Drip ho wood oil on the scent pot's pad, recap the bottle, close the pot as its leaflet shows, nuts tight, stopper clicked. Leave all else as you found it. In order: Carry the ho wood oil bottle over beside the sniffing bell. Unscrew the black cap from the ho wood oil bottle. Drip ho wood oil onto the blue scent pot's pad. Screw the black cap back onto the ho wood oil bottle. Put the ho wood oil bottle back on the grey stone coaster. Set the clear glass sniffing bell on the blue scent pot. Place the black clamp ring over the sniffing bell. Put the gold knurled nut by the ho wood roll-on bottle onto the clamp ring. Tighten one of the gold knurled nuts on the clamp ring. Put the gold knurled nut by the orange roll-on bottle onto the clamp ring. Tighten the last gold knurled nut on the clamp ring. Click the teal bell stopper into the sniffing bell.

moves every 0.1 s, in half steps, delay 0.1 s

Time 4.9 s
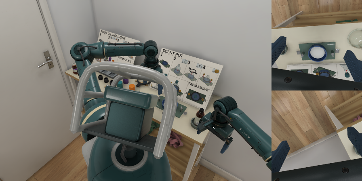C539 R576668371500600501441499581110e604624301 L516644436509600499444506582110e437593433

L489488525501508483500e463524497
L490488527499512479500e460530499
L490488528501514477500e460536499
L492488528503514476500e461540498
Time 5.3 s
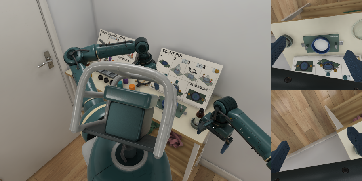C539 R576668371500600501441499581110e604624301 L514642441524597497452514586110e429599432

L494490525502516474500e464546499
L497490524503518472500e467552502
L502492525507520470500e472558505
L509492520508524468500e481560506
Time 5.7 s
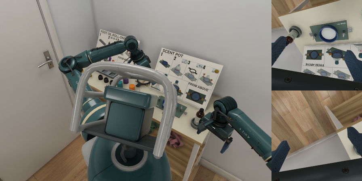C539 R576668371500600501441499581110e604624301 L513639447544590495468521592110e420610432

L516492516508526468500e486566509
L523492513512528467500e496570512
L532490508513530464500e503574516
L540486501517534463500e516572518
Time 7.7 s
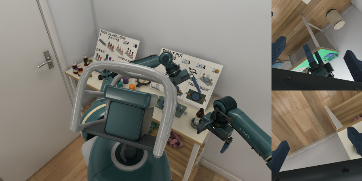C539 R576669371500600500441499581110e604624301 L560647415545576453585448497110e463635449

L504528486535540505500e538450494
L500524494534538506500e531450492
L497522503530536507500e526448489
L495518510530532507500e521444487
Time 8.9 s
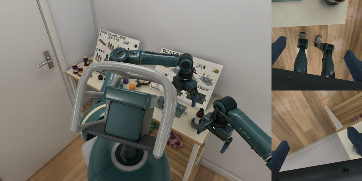C539 R576669371500600500441499581110e604624301 L556657423506599491560490421110e478605441

L491496518510508505500e503478489
L492496513508508506500e501482491
L493496511508506504500e502486493
L496498508e501492496
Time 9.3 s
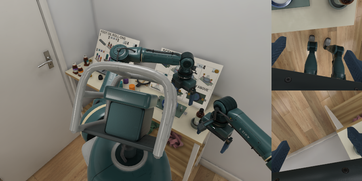C539 R576668371500600501441499581110e604624301 L554655427501600499555498417110e478600439

hold
hold
hold
L548510493501514502460
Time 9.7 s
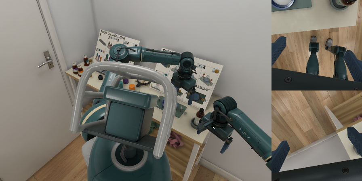C539 R576669371500600500441499581110e604624301 L554655427501600500555499416110e478599438

L597520487501526502460
L613534484503530501460
L601546486502530499460e599530463
L587558488501528497460e585536465
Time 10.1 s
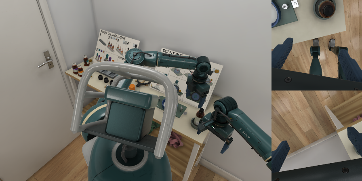C539 R577669371500600500441499581110e604624301 L573661424499600500538500407082e495602434

L569560492501524497464e566540472
L539538496499514498500
hold
L501498502
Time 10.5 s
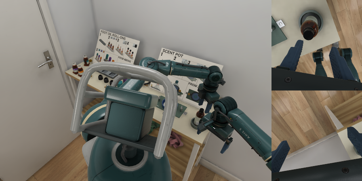C539 R576669371500600500441499581110e604624301 L585671422499600500524500403046e510610427

L500500500502500499500
hold
L501500504
L501504521
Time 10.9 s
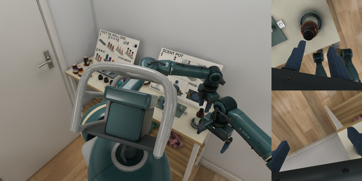C539 R576669371500600500441499581110e604624301 L585671422500600500524500403042e510610427

L499514534
L498534526
L499552509
L500552500
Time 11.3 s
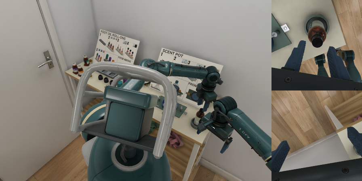C539 R576669371500600500441499581110e604624301 L585676427500600500524500403042e510613429

L500542500
L500530500e503510501
L500518500e502502499
L499510498
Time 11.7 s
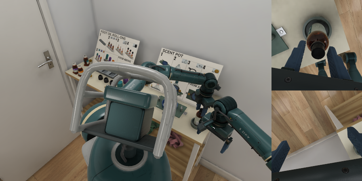C539 R576669371500600500441499581110e604624301 L585684427500600500524500403042e510617430

hold
hold
L500498500500500500473
hold
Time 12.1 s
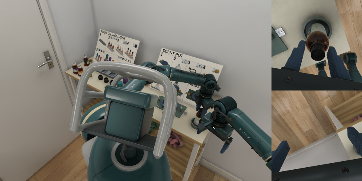C539 R576669371500600500441499581110e604624301 L585685427500600500524500403042e510617430

hold
L500504500
hold
hold
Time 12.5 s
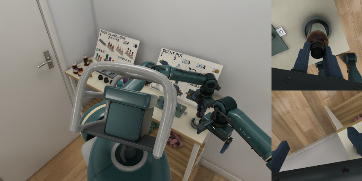C539 R576669371500600501441499581110e604624301 L585684427500600501524501403024e510617429

L496474495
L490438489
L471414476500502500500e466446505
L448410464500506500500e449438511
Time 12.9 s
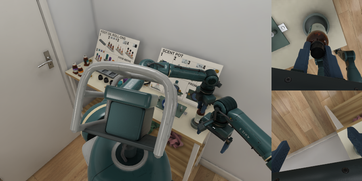C539 R576669371500600500441499581110e604624301 L583675425500600500524500403024e509614430

L431418468498506501500e432446518
L417428477498504501500e422454524
L405442487498504501500e412466527
L396454498498506501500e404478528
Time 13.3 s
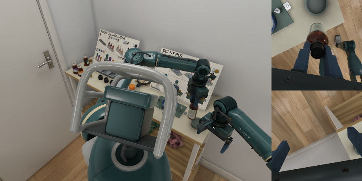C539 R576668371500600501441499581110e604624301 L567659419500600501520500402024e495602434

L391468509498506501500e397492528
L392480517500504500500e394502524
L399490527501504502500e401514520
L417496530499504503500e418520514
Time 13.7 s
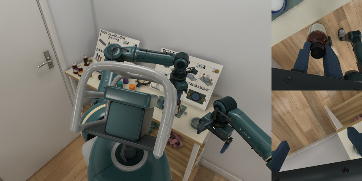C539 R576669371500600501441499581110e604624301 L543652423501600501517500401024e472599440

L451498518
hold
hold
hold
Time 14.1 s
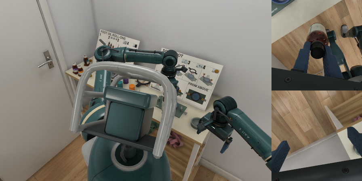C539 R576669371500600500441499581110e604624301 L534652426500600500515500401024e460602442

hold
hold
B502503502
B505507505
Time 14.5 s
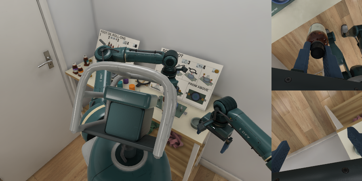C539 R576669371500600501441499581110e604624301 L535652426499600500516500401024e461602442

B508513509
B510518512
L499500503 B513522515
B516526518
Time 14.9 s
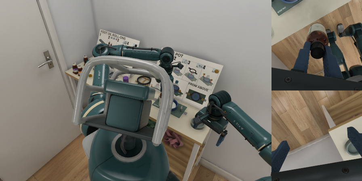C539 R574669381500600501438499579110e604624310 L530652435499600500519500402024e457602447

B518529520
B519532522
B520534524
B521535525
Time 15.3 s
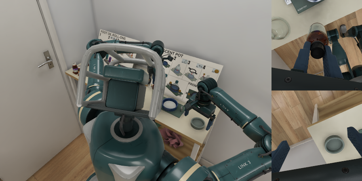C539 R568669402500600500433499575110e602624332 L521652453499600500525500403024e447602460

B522536525
B522537525
B521535524
B519533523
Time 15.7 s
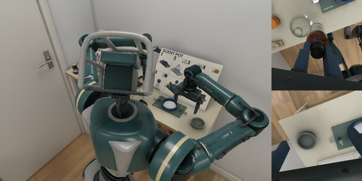C539 R559669428500600500428500569110e599624360 L508652475499600500532500405024e434602476

B518530521
B517528520
B515524517
B512520514
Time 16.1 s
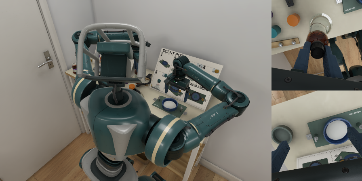C539 R550669447500600500423500564110e594624384 L496652491500600500539500408024e422602488

B509515510
B506510507
B503505504
hold
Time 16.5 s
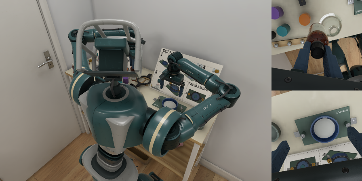C539 R545669456500600500422500562110e591624396 L490652498500600500541500409024e415602494

hold
hold
hold
hold
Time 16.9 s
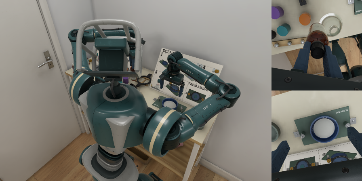C539 R545669456500600500421499562110e590624396 L490652498499600500541500409024e415602494

hold
R471500521507520524491 L500512500
R442500545512540547483 L500524500
R433500553511546558500 L500520500
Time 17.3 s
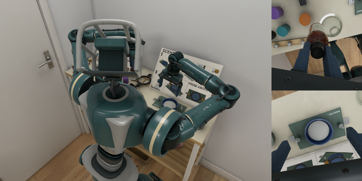C539 R541669459488599505429488569102e591626396 L490654498499600500541500409024e415602494

R433496553507546560487
R432494551503544562500
R432494551499542564491
R434494551495538566500
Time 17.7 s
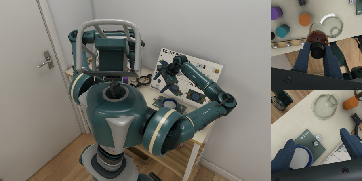C539 R528668470453587518463463585084e591637397 L490656498499600500541500409024e415603495

R434494551491536567500
R436492549487530567500
R438492549483526569500
R438492549482522571500
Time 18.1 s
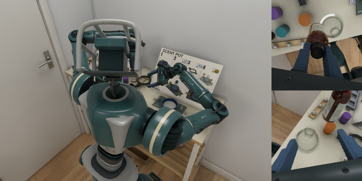C539 R513666483420552531512463592076e588653398 L490656498500600500541500409024e415603495

R440492549482518571500
R444494549480512571500
R450494545479508567500
R469496528486504541500
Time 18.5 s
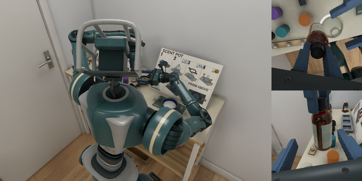C539 R500665494407509537536492593076e575671402 L490656498499600500541500409024e415603495

hold
hold
hold
hold
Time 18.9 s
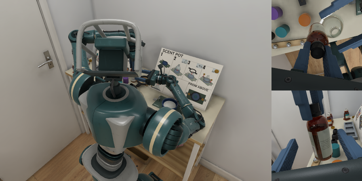C539 R498665496407500538538500593076e569677404 L490656498500600500541500409024e415603495

R473500513
R447500529
R445500529
R457500520
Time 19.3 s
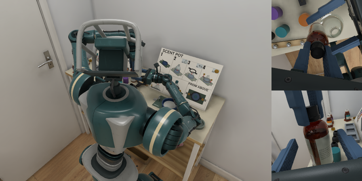C539 R490665500407500537537500593076e565677408 L490656498499600500541500409024e415603495

R471500511
R480500507
R490500502
hold
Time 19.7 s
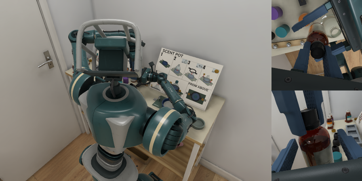C539 R484665503407500537537500593076e560676412 L490656498500600500541500409024e415603495

hold
R500500500500500502460
R500500500500500502460
R500500500500500500460
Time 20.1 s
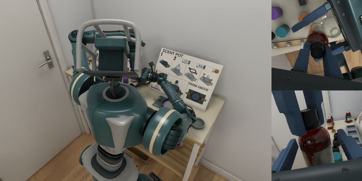C539 R484665503407500538538500593070e560676412 L490656498500600500541500409024e415603495

hold
hold
hold
hold
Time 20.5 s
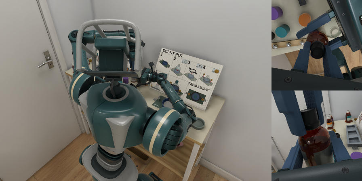C539 R484665503407500538538500593044e560676412 L490656498500600500541500409024e415603495

hold
hold
hold
L502498498500454500500
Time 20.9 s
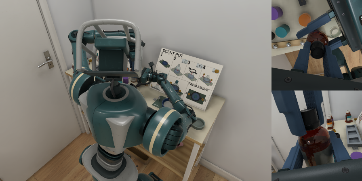C539 R484665503407500538538500593044e560676412 L490656498500600500541500409024e415603495

L504498498498406502500e504482492
L504498498498390502500
L504498498500388502500e506480492
L504498498498388502500
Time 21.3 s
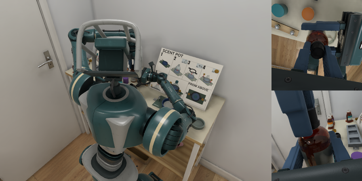C539 R484665503407500537537500593044e560676412 L491656498500600500589500454024e415601493

L504498498498388502500e507478490
L504498500498388502500
L504498500498388502500e504496500
L504498502498388502500
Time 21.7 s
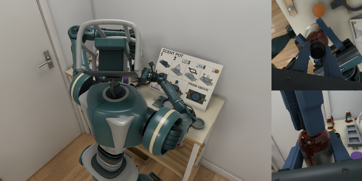C539 R484665503407500537537500593044e560676412 L492655498499600500593501537024e416596491

L504500504498390502500e502502502
L504498504498388500500
L502498504498388500500e500504502
L500498504498390500500
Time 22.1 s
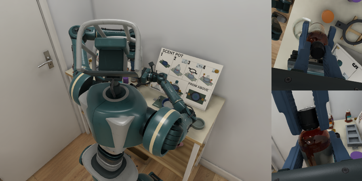C539 R484665503407500538538500593044e560676412 L493655499499600500533500595024e417596492

L500498504498390500500e500502500
L500498504498390502500
L498498504498388502500e500500500
L498498502498388500500e496506502
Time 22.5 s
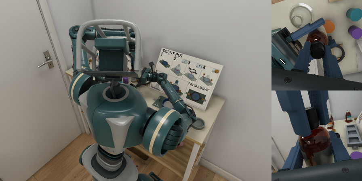C539 R484665503407500538538500593044e560676412 L492655499499600500451500587024e417596491

L496498502498388500500
L496498502498390502500e496504502
L496498500498390502500
L496500500498390502500e496502500
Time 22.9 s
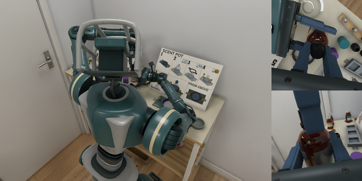C539 R484665503407500538538500593044e560676412 L492655500499600499402499519024e417597492

L496498498498388502500
L498498498500388502500e496502498
L498498496500390502500
L498498496498388500500
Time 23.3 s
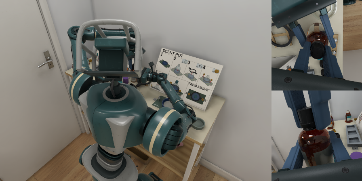C539 R484665503407500537537500593044e560676412 L491655500499600500421499439024e416597491

L498498496498396500500
L500498498500438502500
L500498500500480500500
hold
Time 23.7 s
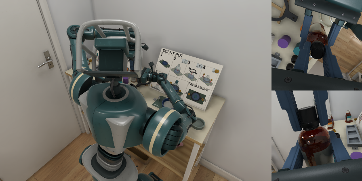C539 R484665503407500538538500593044e560676412 L490655499499600500469499405024e415595490

L500498500
L502500500500498500510
L502500500500498500508
hold
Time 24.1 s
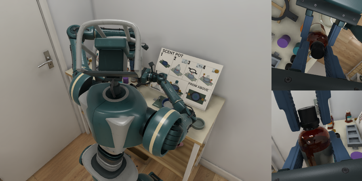C539 R484665503407500537537500593044e560676412 L490655499500600499471499404032e415595490

hold
L500500500500508500500
L500498500502550500500
L502498502502592498500
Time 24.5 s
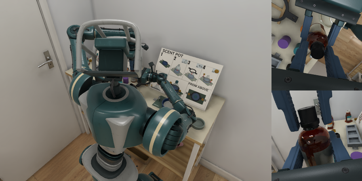C539 R484665503407500538538500593044e560676412 L491655499500600500463500407032e415595490

L504498502500608498500e503518512
L504498500500612498500
L502498498502612498500
L500498498502612498500e502514508
